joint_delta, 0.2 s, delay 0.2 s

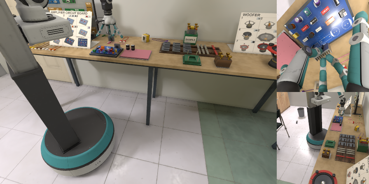R joints -14 33 115 -1 31 -20, 520 110 900, 1 -1 -100, 83 56 0, 15, tips 0 -15 147, 104 -34 137, 8 12 147, -9 13 146, -104 -34 137. Torso joints 734. Base. Camera -81 -889 1239, 52 58 -63, 74 -67 -1

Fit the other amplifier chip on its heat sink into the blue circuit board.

R483546500507456511485t500504498i500500500m499495498r501497499l500500500 B500500500
